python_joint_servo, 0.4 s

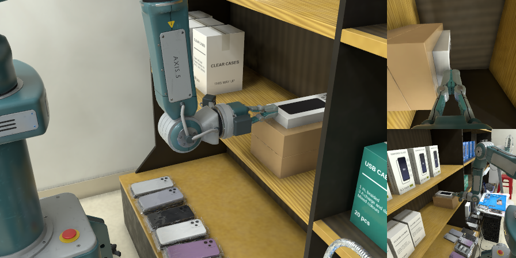R joints 40 63 111 -35 -86 -87, 536 -285 125, 100 -9 0, 0 1 100, 0. Camera 29 -901 488, 42 79 -46, 88 -47 -1
arm.servo_j([0.702, 1.106, 1.939, -0.614, -1.494, -1.526])
arm.gripper.move(0.000)

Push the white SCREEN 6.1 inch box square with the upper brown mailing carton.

arm.servo_j([0.693, 1.108, 1.925, -0.606, -1.485, -1.520])
